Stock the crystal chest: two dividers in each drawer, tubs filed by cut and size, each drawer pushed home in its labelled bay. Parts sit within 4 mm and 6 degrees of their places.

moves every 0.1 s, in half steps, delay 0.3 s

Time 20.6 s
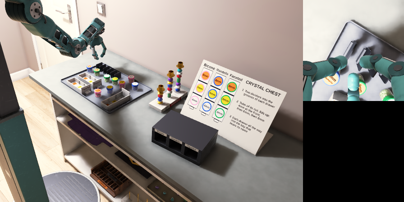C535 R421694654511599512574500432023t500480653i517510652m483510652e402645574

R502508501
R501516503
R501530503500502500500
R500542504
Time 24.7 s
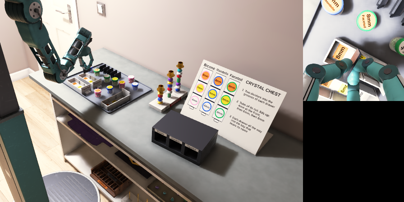C535 R408696616512598513573500432001t500490653i507504652m493504652e389664542

R500500500
hold
hold
R500504500505500503500
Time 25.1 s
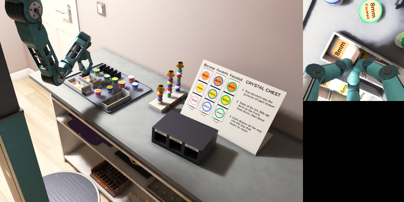C535 R408700615511599512573500432001t500490653i507504652m493504652e388665539

R503508499508500507500
R503510499
R501512498503498504500
R498512499
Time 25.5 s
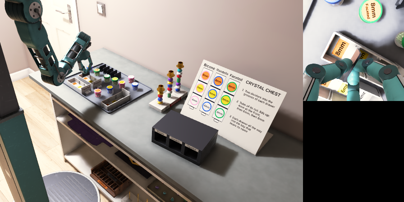C535 R408700615511598514573501432001t500490653i507504652m493504652e388665538

R500512500
R500512500
R500512500
R500512500
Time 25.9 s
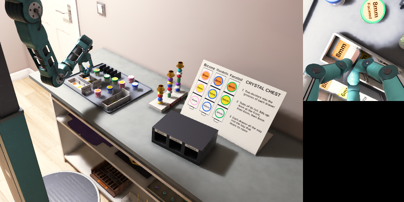C535 R408702614508598516574505433001t500490653i507504652m493504652e388666537

R500512500
R500512500
R500512500
R500512500
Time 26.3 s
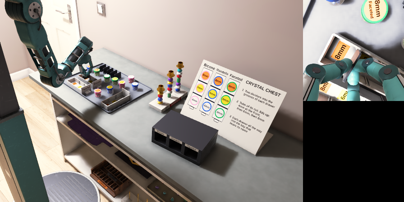C535 R408705614508598516574505433001t500490653i507504652m493504652e388666536

R500508500
hold
hold
Rt500511494i489493493m511494493
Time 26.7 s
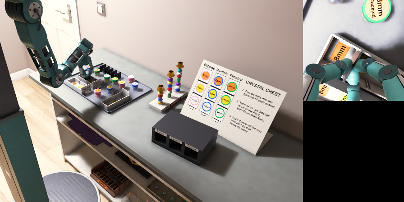C535 R408707614508598516574505433001t500490653i507504652m493504652e387666536

Rt500505498i495497497m505497497
Rt500499500i501500500m499500500
Rt500499500
Rt500499500i502501500m498501500
Rt500499500i502501500m498501500
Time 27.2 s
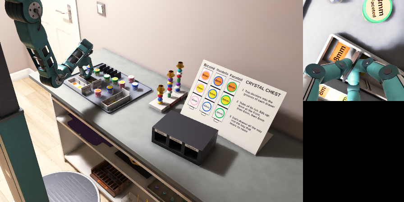C535 R408708614508598516574505433002t500489653i507504652m493504652e387666536

Rt500496499i505503500m496502500
Ri505503500m495503500
Rt500498499m496502500
Ri502501500
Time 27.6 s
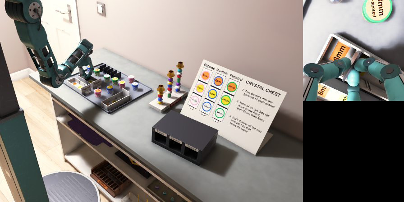C535 R408708614508598516574505433008t500486654i510505652m490506652e387666536

Rt500501499
R500490500t500501500
R502476501
R506458510
R514444524497500501500
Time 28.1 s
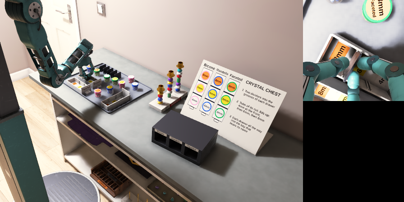C535 R408708614508598516574505433015t500484652i513508652m487508652e387666536

R532454558492500502500
R553476592487502507500
R562490608485502508500
R563492607486500506500
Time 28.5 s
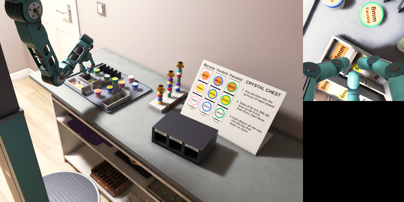C535 R410698618507599515574505433015t500485653i513508652m487508652e392663545

R555496596488500505500
R548502580491500504500
R533510557494500503500
R517520527
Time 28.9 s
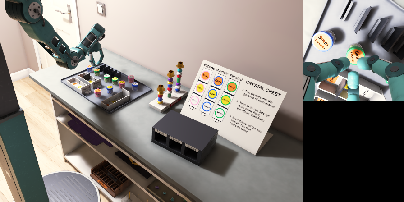C535 R421696637503600505573501432015t500485653i513508652m487508652e402652564

R505524507
R502516501
hold
R500500500
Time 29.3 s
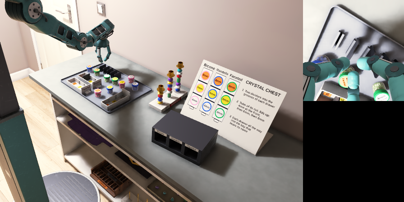C535 R428699649500600499573499432015t500485653i513508652m487508652e410637579

hold
R500504500t500496500i504502500m496502500
R500510500
R498520499
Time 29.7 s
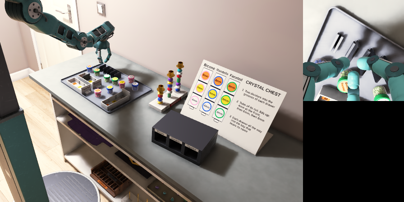C535 R428700649501600500573500432015t500485653i513508652m487508652e410637579

R498530499
R500534500
R500528500501500503500
R500518500
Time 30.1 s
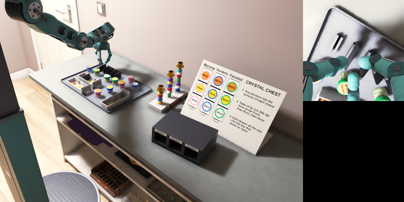C535 R428703649501600500573500432022t500481653i517510652m483510652e410637579

R500508500500500500500
R500502500
hold
hold
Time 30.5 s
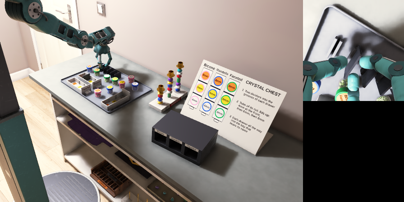C535 R428708649499600500573501432023t500481653i517510652m483510652e411636580

Rt500505500i496498500m504498500
hold
Rt500505500i496498500
Rt500505500i496498500m504498500
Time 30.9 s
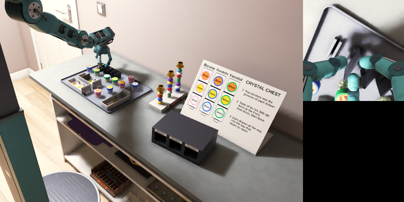C535 R428708649500600500573500432023t500481653i517510652m483510652e411636580

Rt500505500i496498500m504498500
Rt500505500i496498500m504498500
Ri496497500m504498500
Rt500500499i500500499m505497500
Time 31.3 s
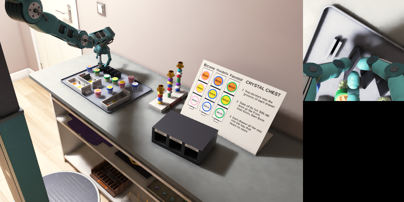C535 R428708649500600500573500432011t500487653i512507652m487507652e411636580

Ri500500499
Rm506497499
Rt500506498i495497498m504498497
Rt500511496i490494495m508495494
Rt500514494i485492492m513492491
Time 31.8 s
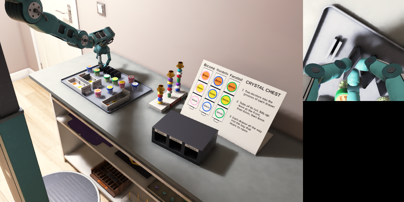C535 R428708649500600500573500432007t500488653i511506652m491505653e411636580

Ri488493493
R500494500m512492492
R500484500i490494494m511493492
R501466498m511493492
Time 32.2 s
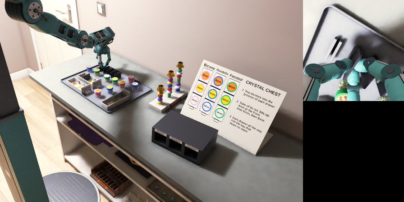C535 R428708649500600500573500432002t500490653i508504651m493504652e411636580

R501444498m511492493
R498436483i491493494m510492493
R488452450i491493494m510492493
R479474416i491493494m510492493
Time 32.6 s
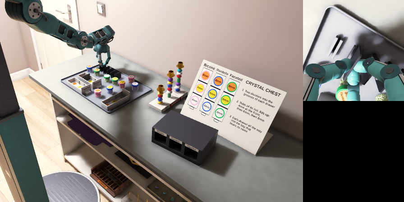C535 R428704649500600500573500432001t500490653i507504651m493504652e410638578

R474488393i491493494m510492493
R471494382i491493494m510492493
R469500376i491493494m510491493
R470502384i491493494m509491493
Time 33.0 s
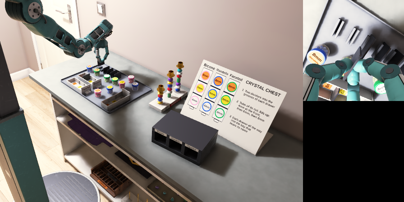C535 R426695640500600501573500432001t500490653i507504651m493504652e407646570

R476512405i491492494m509491493
R482522431t500513493i491492494m509491493
R490528463i491492494m509491493
R498526487i492492494m509491493
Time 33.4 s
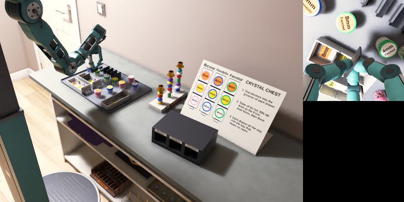C535 R419694613500600501573500432001t500490653i507504651m493504652e397661547

R500516500i492492494m509490493
Ri492492494m508490493
Ri492492494m508490493
R500500500i492492494m508490493
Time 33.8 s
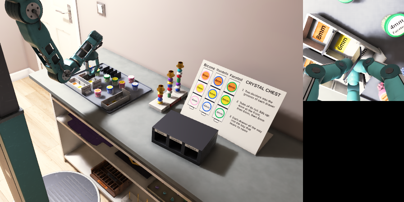C535 R417699606500600500573500432001t500490653i507504651m493504652e395663543

R500502500502500501500i492492494m508490494
R501504498506500506500i492492495m508490494
R501508498509498509500i492492495m508490494
R501510498507498508500i492492495m508490494
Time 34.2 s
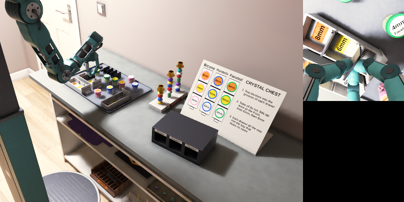C535 R417699606500600500573500432001t500490653i507504651m493504652e395663543

R500512500i492492494m508490494
R500512500i493491494m507490494
R500512500i493491494m507490494
R500512500i493491495m507490494
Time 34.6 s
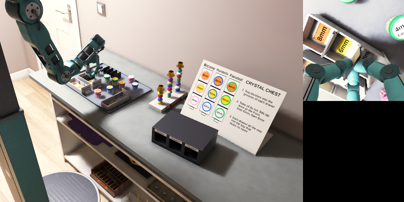C535 R417701606495600505574507433001t500490653i507504651m493504652e395664541

R500512500i493491495m507489494
R500512500i493491495m507489494
R498510499i493491495m507489494
R498512499i493491495m507489494
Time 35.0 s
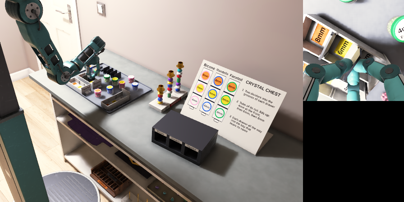C535 R417704606495600505574507433002t500490653i507504651m493504652e395664541

R500512500i493491495m506489494
R500512500i493491494m506489494
R500508500i493491494m506489494
Ri494491494m506489494
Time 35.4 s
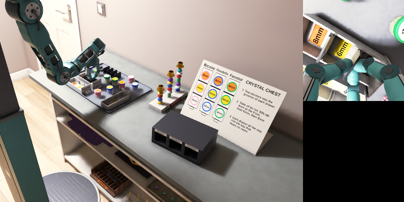C535 R417706606495600505574507433002t500490653i507504651m493504652e394664540

Ri494491495m506489495
Ri494491495m506490495
Rt500512493i494493495m507492495
Rt500506497i497496498m503496498
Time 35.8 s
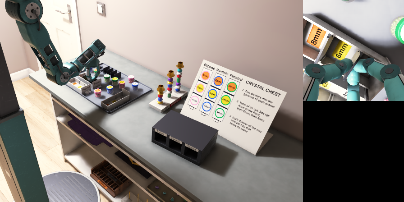C535 R417708606495600505574507433002t500490653i507504651m493504652e394664540

Rt500499500i501500500m500500499
Rt500499500m499501500
Rt500499500i502501500m498501500
Rt500499500i502501500m498501500
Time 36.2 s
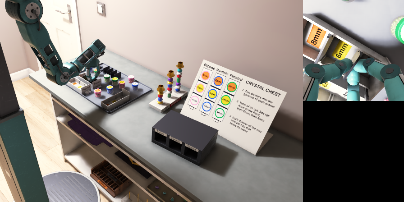C535 R417708606495600505574507433003t500488653i508504651m493504652e394664540

Rt500497500i503502500m497502500
Rt500497499i503502500m497502500
Rm498501500
Rt500500499m498501500
Ri501501501
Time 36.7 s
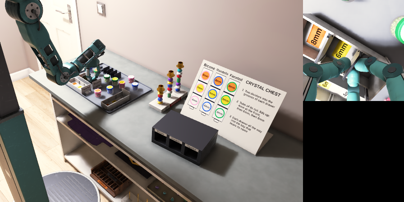C535 R417708606495600505574507433010t500485653i511506651m489506652e394664540

R500490500
R502478501
R506460510m499501500
R512446525
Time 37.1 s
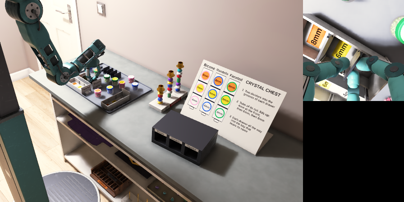C535 R417707606495600505574507433013t500484652i512507652m488507652e394664540

R526452557499500497500i501500500
R543474593497502496500
R553488617496502495500
R556492623496500495500
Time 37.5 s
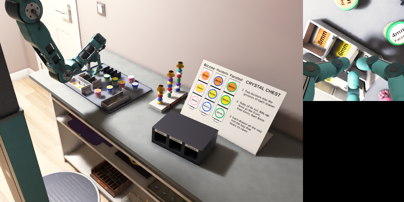C535 R420698612496600505574507433014t500485652i513507652m487508652e398661546

R552496610496500495500
R543504589498500495500
R526516557500502496500
R510524524
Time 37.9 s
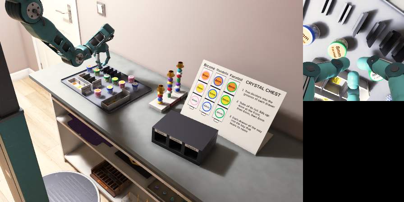C535 R430696633498600501573502432014t500485652i513508652m487508652e407651563

R503522504
hold
hold
hold
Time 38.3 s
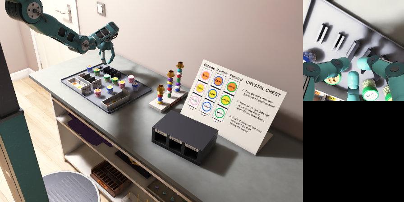C535 R434700643500600500573500431014t500485652i513508652m487508652e413640574

R500508500t500496500i504502500m496502500
R500518500500498500500
R500528500
R500534500
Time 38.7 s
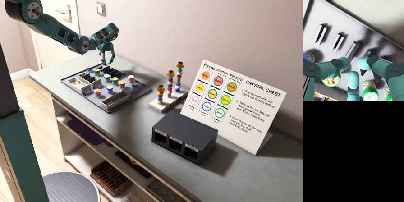C535 R434700643500600501573500431015t500485652i513508652m487508652e413640574

R500532500
R500522500
R500510500
hold
